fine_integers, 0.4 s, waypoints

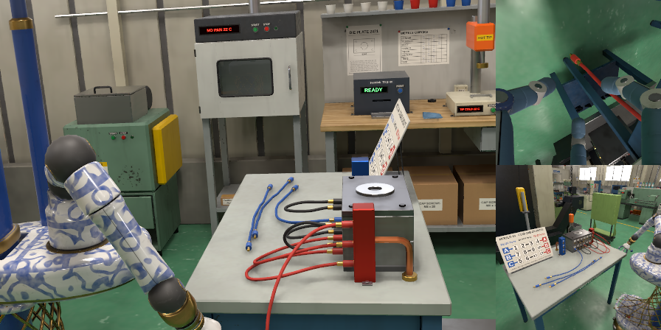R 429 -259 740, 39 32 -86, 67 54 50, 59, tips 0 -37 146, 33 19 146, -33 19 147. Base. Camera 560 -1516 1525, -4 97 -26, 100 3 -6
42902,-25887,74014,12269,25617,6979,5918,0,-3746,14642,3280,1851,14632,-3262,1880,14666,0,0,0

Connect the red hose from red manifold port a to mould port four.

43319,-25448,64732,12300,25574,6874,5913,0,-3726,14570,3302,1862,14638,-3188,1825,14584,-1,2,0
